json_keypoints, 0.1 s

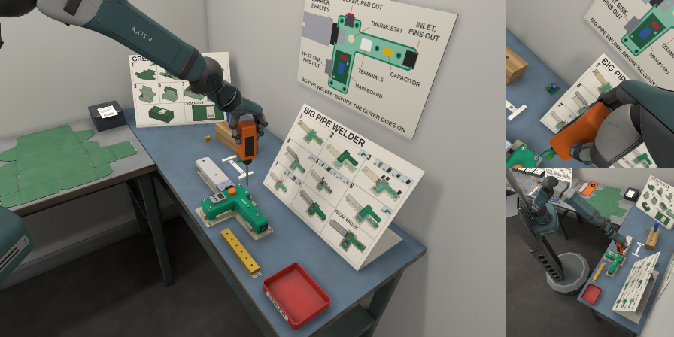R 551 -414 1055, 3 -1 -100, 74 -68 3, 37, tips 15 20 124, 21 74 125, 4 70 125. Base. Camera -181 -584 1520, 78 16 -61, 21 -98 1
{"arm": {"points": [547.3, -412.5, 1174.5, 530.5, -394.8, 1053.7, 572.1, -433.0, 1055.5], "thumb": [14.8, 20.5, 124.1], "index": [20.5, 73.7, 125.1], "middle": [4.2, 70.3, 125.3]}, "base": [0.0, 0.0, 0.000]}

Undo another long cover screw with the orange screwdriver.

{"arm": {"points": [547.6, -415.4, 1162.4, 535.1, -400.6, 1042.2, 565.5, -429.0, 1042.8], "thumb": [18.2, 54.7, 112.3], "index": [20.1, 52.2, 119.2], "middle": [4.1, 56.3, 120.5]}, "base": [-0.1, 0.0, 0.000]}
